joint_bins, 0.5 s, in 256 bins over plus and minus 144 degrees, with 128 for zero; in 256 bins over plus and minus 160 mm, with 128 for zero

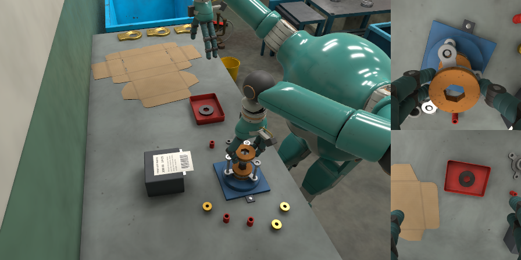R joints 150 87 -85 107 126 -109 -33, 400 -259 272, 0 0 -100, 0 100 0, 126, tips 0 -75 146, 12 74 147, -12 74 147. L joints 134 67 -87 113 -67 85 79, 443 120 118, 1 -1 -100, 100 9 1, 52, tips 0 35 145, 12 -32 146, -12 -36 147. Torso joints 386. Base. Camera 778 530 715, -29 -66 -70, -91 42 -1

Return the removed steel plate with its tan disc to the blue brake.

128 128 128 128 128 128 128 255 128 128 128 128 128 128 128 128 128 125 128 127 130 124 125 129 76 128 128 128 128 128 128 128 128 128 128 128 128 128
